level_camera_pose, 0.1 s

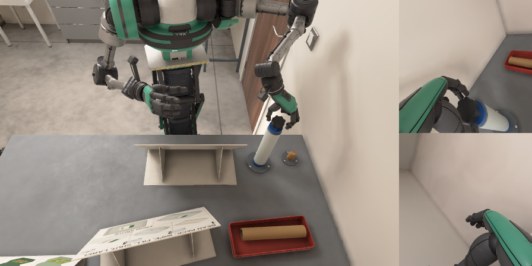R -38 498 513, 99 -11 -11, -14 -39 -91, 96, tips 15 -12 123, 21 106 124, 4 106 125, -13 107 122, -28 104 102. L 328 673 567, -1 100 -1, -92 0 40, 57, tips 15 -11 124, 24 -83 126, 6 -83 125, -10 -40 66, -22 -39 59. Base. Camera 987, 3 80 60, 100 -4 0
R491625378599489489486461409096t500500500i500500500m500500500r500500500l500500500 L582668392499600499408500540057t500500500i500500500m500500500r500500500l500500500 B500500500

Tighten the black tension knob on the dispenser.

L582668392500600500400500490057l500500499
